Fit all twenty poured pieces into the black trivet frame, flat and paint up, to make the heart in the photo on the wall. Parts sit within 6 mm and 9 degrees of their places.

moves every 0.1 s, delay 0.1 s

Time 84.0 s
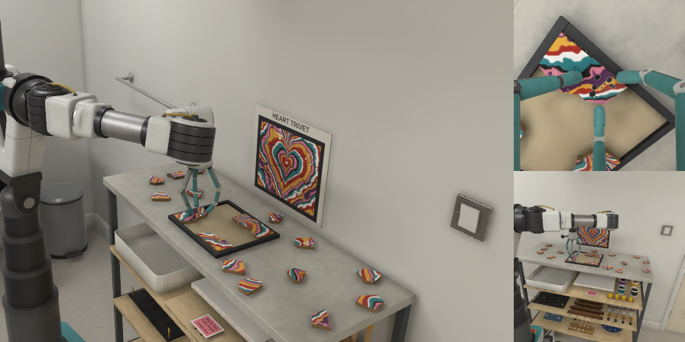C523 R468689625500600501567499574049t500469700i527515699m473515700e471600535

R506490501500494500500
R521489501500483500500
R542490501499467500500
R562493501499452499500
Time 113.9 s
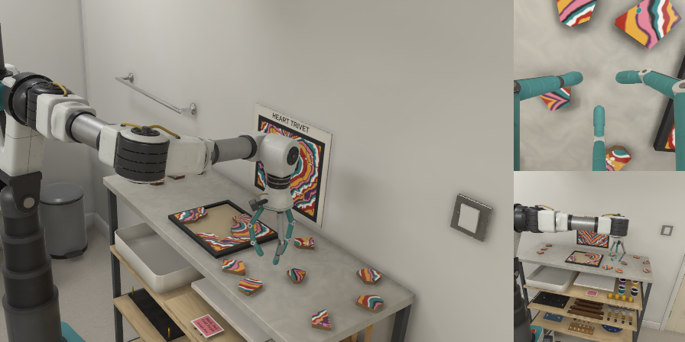C523 R526685553500600501478499598047t500470699i526515699m474515699e449597501

R539498421499508499500
R539497421499508499500
R539497422499508499500
R537498426499508499500
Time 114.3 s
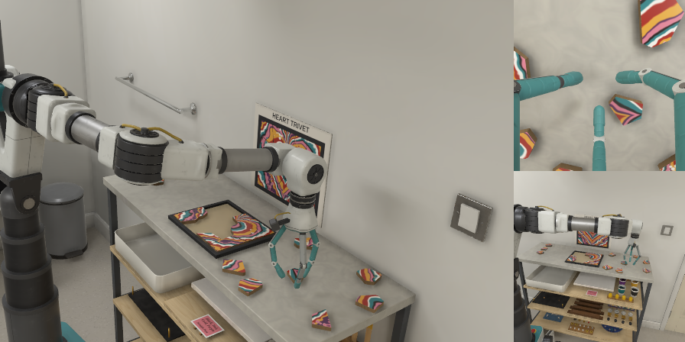C523 R539685528500600500487500599047t500470699i526515699m474515699e450598502

R533498432499507499500e531506538
R524498449499505499500e530505538
R515498466499503499500e525503533
R506498483499502499500
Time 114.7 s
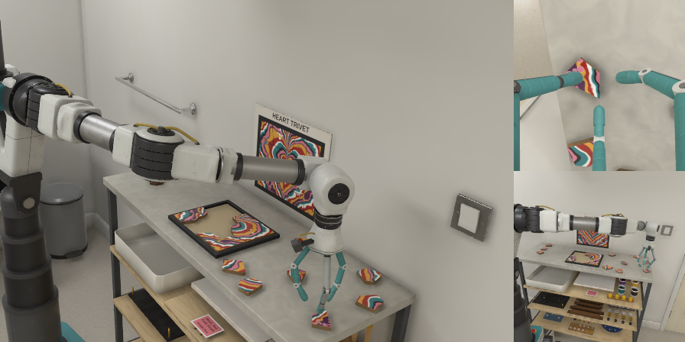C523 R550685505499600501495499600047t500470699i526515699m474515699e457599510

hold
hold
hold
hold
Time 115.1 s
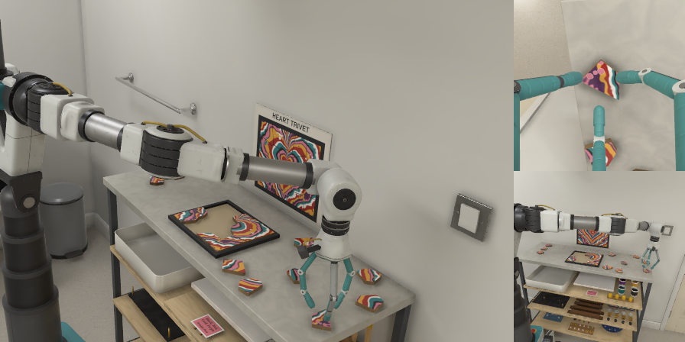C523 R552685501500600500496500600047t500470699i526515699m474515699e460599514

R495501502
R493504503
R492508503
R493511503
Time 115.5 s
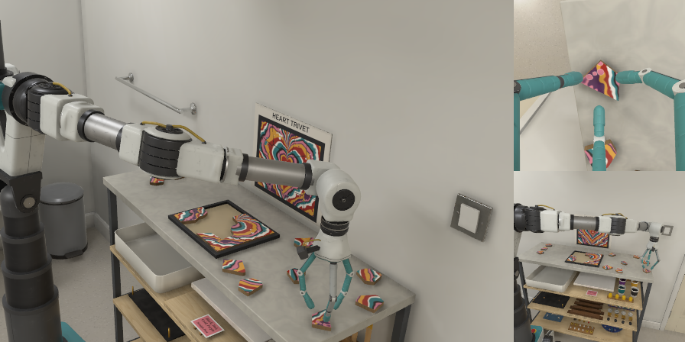C523 R552686501500600500496500600047t500470699i526515699m474515699e459599513

R494512502
R496512502
R496509501
R496506501
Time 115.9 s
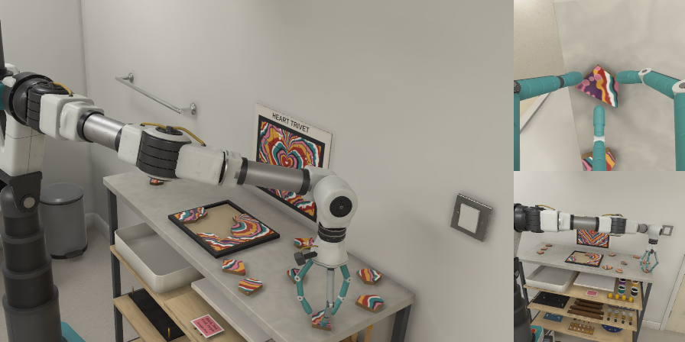C523 R551690502500600500496500600047t500470699i526515699m474515699e459600513

hold
hold
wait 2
Rt500505500i495497500m505497500
Rt500510500i491495500m510495500
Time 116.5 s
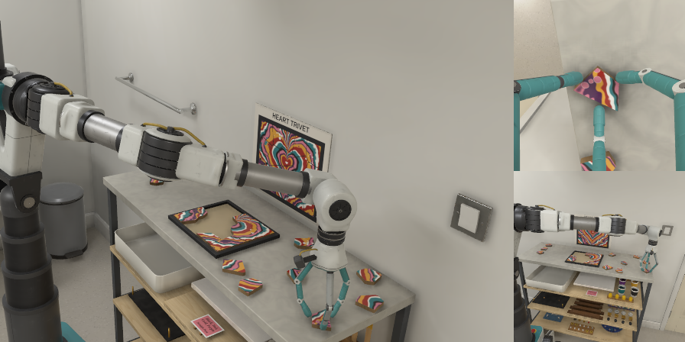C523 R551692502500600500496500600047t500470699i526515699m474515699e459600513

Rt500511500i490494500m510494500
Rt500500499i498499500m502499500
Rt500505498i491495497m509495497
Rt500508498i488494496m513494496
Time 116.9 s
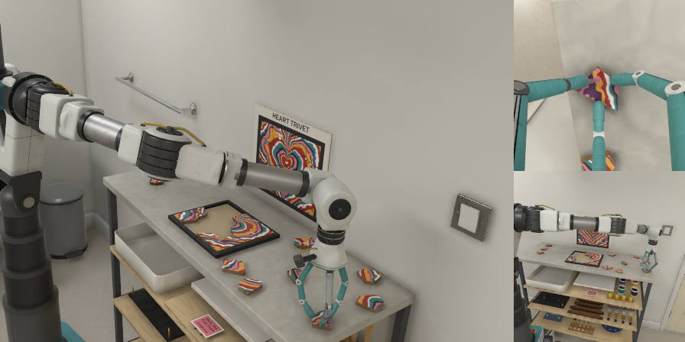C523 R551691502500600500496500600032t500478699i520511700m479511700e459600513

R497499500t500510498i486493496m514493496
R497498500m515493496
R497497501
R497496501
R497494501
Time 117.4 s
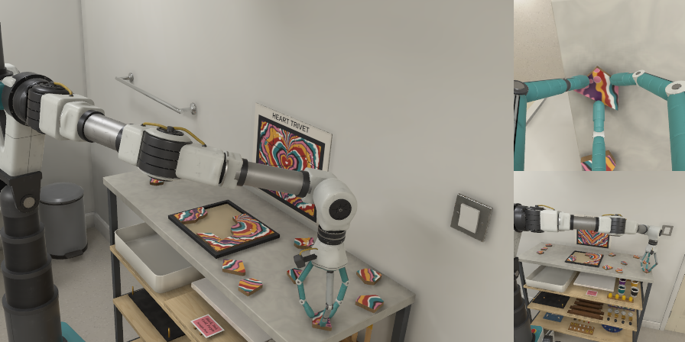C523 R551691502500600500496500600032t500479699i520511700m480511700e459600513

R496491501
R496485502500501500500
R495479503500502500500
R488477511500508500500
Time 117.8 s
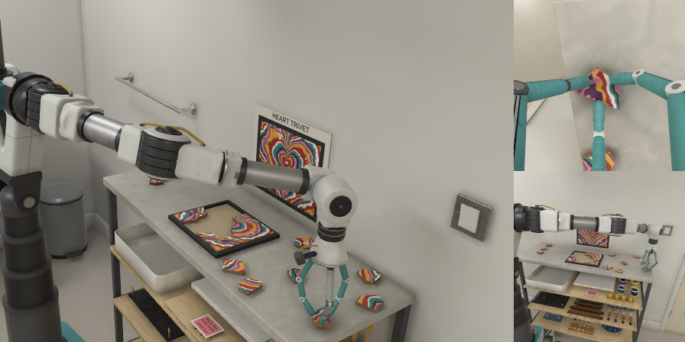C523 R551689502500600500497500600031t500480699i521510700m480511700e459600512

R478481524500517500500
R465487538500527500500
R454493552500537500500e471498467
R447496561500543500500e471500469
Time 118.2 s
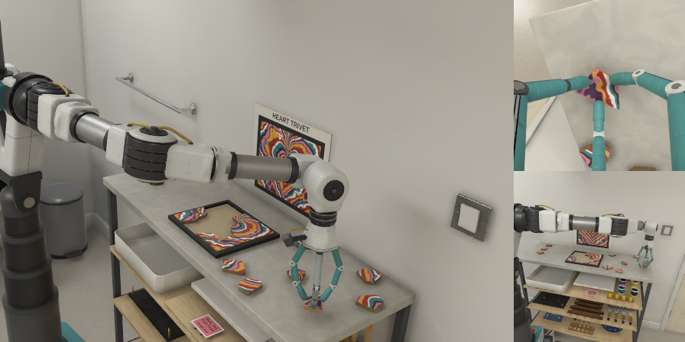C523 R545684509500600499516501599031t500480699i521510700m480511700e453598505

R443498566501547500500e474500474
R442497568501548500500e480500481
R441498568501548501500e484500486
R442499568501548501500
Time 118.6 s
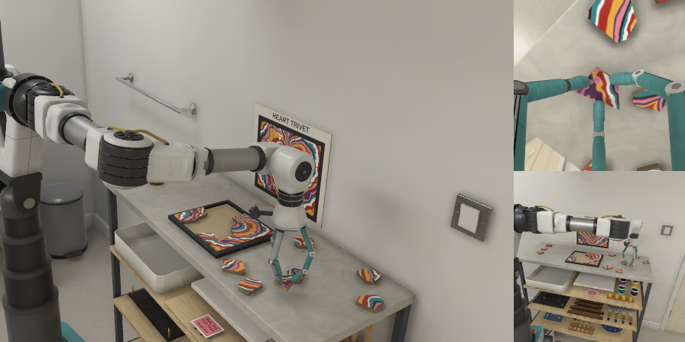C523 R528683530501600499561500579031t500480699i521510700m480511700e443597496

R442500567501549501500
R442499567501549500500
R442498567501549500500
R442498567502549500500
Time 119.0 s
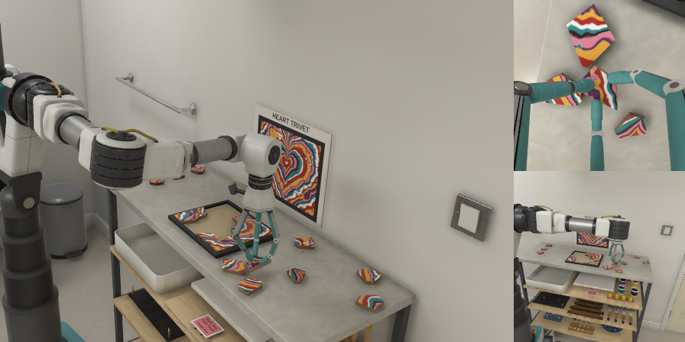C523 R511683551501600499593500538024t500487696i520506699m480507700e440597493

R442499567502549501500e511502508
R450499558501542501500e513504509
R466499538501528501500
hold
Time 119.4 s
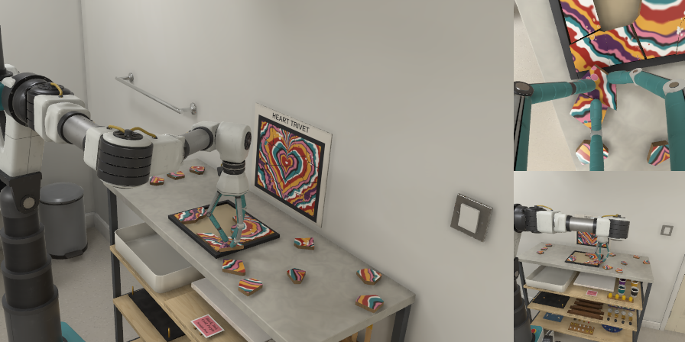C523 R494683571500600499599500489024t500488696i520506699m480507700e443597495

hold
hold
hold
R499498500
hold
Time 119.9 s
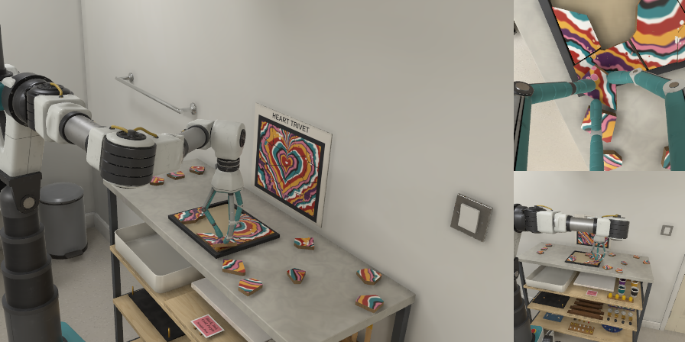C523 R492683574499600500598501481024t500488696i520506699m480507700e444598496

R498499501
R495499504500503500500
R490499510501508501500
R480499523503519504500
R469499537504529506500
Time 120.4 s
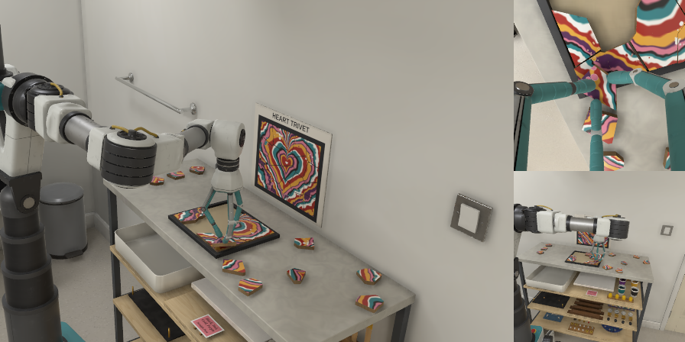C523 R491684575499600500598501479024t500488696i520506699m480507700e444598497

R459499549505539509500
R453500556504544511500
R453501556504545512500
R456503551503542512500
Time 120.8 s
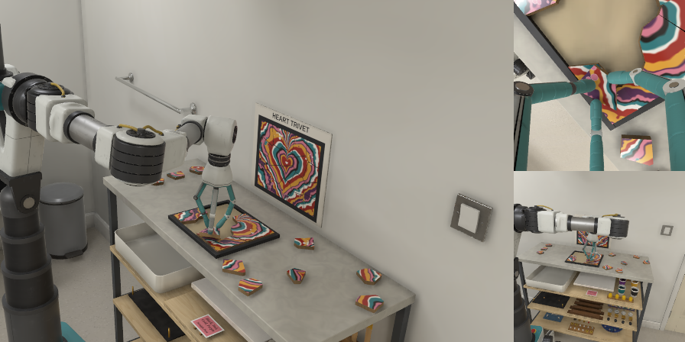C523 R480684589493600506583510446024t500488696i520506699m480507700e449598501

R467502538502532509500
R477501525501521507500
hold
R494500506
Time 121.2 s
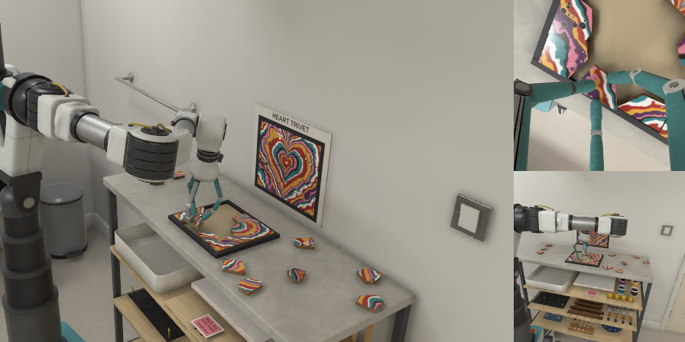C523 R468685603486598513555519419024t500488696i520506699m480507700e454598506

hold
R498499500500501500500
hold
hold
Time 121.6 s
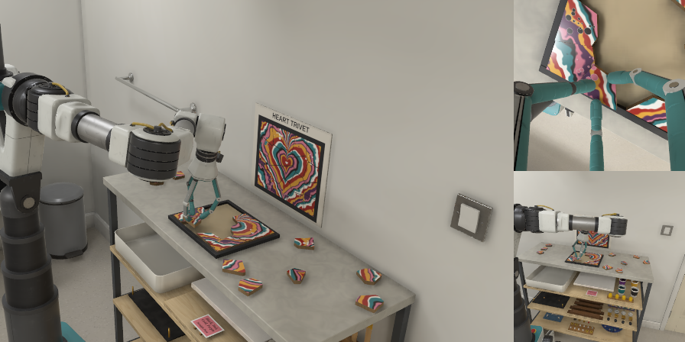C523 R467685605484598514552520417024t500488696i520506699m480507700e455599507

hold
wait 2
R499500500501500500500
R499501499501500501500
R499503499
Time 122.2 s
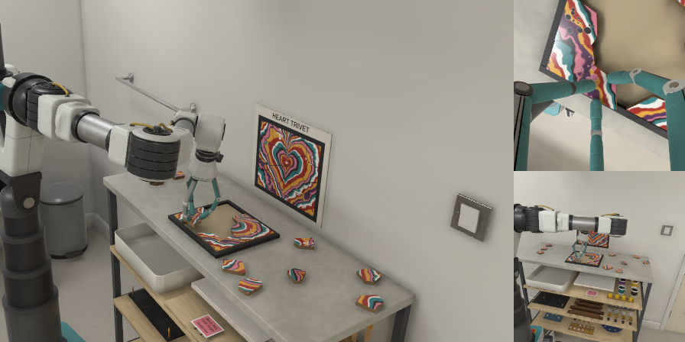C523 R467685604484598514552520417024t500488696i520506699m480507700e454599507

R499504499
R498505500
R498505500
R498506500
